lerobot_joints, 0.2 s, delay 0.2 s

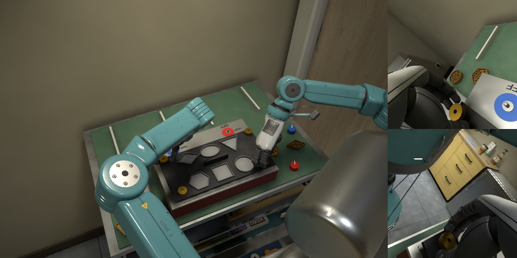R joints 108 35 -87 95 126 -76 -61, 468 -77 937, -1 1 -100, -47 88 1, 29, tips 15 24 124, 24 68 125, 6 68 125. L joints 124 23 -110 88 81 -104 129, 590 202 937, 0 1 -100, -35 -94 -1, 29, tips 15 -25 124, 24 -69 125, 6 -69 125. Torso joints 186. Base. Camera 14 309 1683, 64 -23 -73, -37 -93 -3
{"right_j1.pos": 108.1, "right_j2.pos": 34.8, "right_j3.pos": -86.8, "right_j4.pos": 94.7, "right_j5.pos": 126.3, "right_j6.pos": -75.7, "right_j7.pos": -60.7, "right_grip.pos": 30, "right_thumb_x.pos": 15.1, "right_thumb_y.pos": 24.5, "right_thumb_z.pos": 124.0, "right_index_x.pos": 23.5, "right_index_y.pos": 68.3, "right_index_z.pos": 125.1, "right_middle_x.pos": 6.4, "right_middle_y.pos": 68.5, "right_middle_z.pos": 125.2, "left_j1.pos": 124.4, "left_j2.pos": 22.8, "left_j3.pos": -110.2, "left_j4.pos": 88.4, "left_j5.pos": 80.9, "left_j6.pos": -103.9, "left_j7.pos": 129.0, "left_grip.pos": 30, "left_thumb_x.pos": 15.2, "left_thumb_y.pos": -24.7, "left_thumb_z.pos": 124.0, "left_index_x.pos": 23.6, "left_index_y.pos": -68.7, "left_index_z.pos": 125.0, "left_middle_x.pos": 5.9, "left_middle_y.pos": -68.7, "left_middle_z.pos": 125.2, "t1.pos": 186.4, "forward.pos": 0.0, "left.pos": 0.0, "turn_left.pos": 0.0}

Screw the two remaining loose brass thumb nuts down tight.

{"right_j1.pos": 108.4, "right_j2.pos": 35.3, "right_j3.pos": -87.2, "right_j4.pos": 96.1, "right_j5.pos": 125.1, "right_j6.pos": -74.2, "right_j7.pos": -58.5, "right_grip.pos": 20, "right_thumb_x.pos": 15.0, "right_thumb_y.pos": 28.5, "right_thumb_z.pos": 124.0, "right_index_x.pos": 23.5, "right_index_y.pos": 62.7, "right_index_z.pos": 125.2, "right_middle_x.pos": 6.3, "right_middle_y.pos": 62.0, "right_middle_z.pos": 125.2, "left_j1.pos": 124.4, "left_j2.pos": 23.8, "left_j3.pos": -110.0, "left_j4.pos": 89.3, "left_j5.pos": 80.2, "left_j6.pos": -102.8, "left_j7.pos": 128.1, "left_grip.pos": 21, "left_thumb_x.pos": 15.2, "left_thumb_y.pos": -28.7, "left_thumb_z.pos": 124.0, "left_index_x.pos": 23.6, "left_index_y.pos": -63.4, "left_index_z.pos": 125.0, "left_middle_x.pos": 5.9, "left_middle_y.pos": -62.6, "left_middle_z.pos": 125.2, "t1.pos": 186.4, "forward.pos": 0.0, "left.pos": 0.0, "turn_left.pos": 0.0}
